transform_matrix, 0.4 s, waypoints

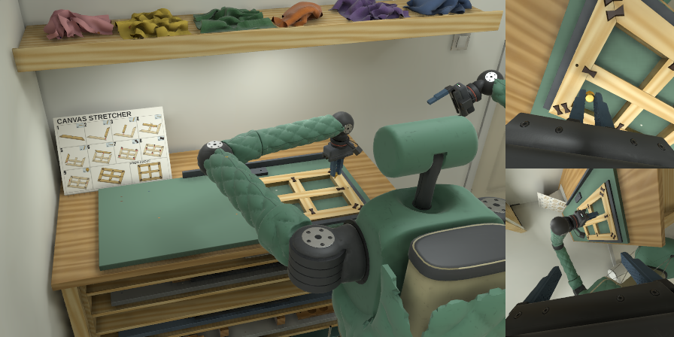R 631 -420 361, 3 86 -50, -10 -50 -86, 110. L 728 -105 107, 0 1 -100, -26 97 1, 16. Base. Camera -743 615 1168, 81 -22 -55, -25 -97 0
right matrix: 0.994 -0.103 0.033 0.631 -0.080 -0.498 0.863 -0.420 -0.072 -0.861 -0.503 0.361; gripper: 0.110
left matrix: -0.966 -0.259 -0.002 0.728 -0.259 0.966 0.006 -0.105 0.000 0.006 -1.000 0.107; gripper: 0.016
base: 0.000 0.000 0.000

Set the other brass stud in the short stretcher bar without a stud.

right matrix: 0.994 -0.103 0.033 0.631 -0.081 -0.500 0.863 -0.420 -0.072 -0.860 -0.505 0.360
left matrix: -0.966 -0.259 -0.003 0.701 -0.259 0.966 0.002 -0.149 0.003 0.003 -1.000 0.092; gripper: 0.008
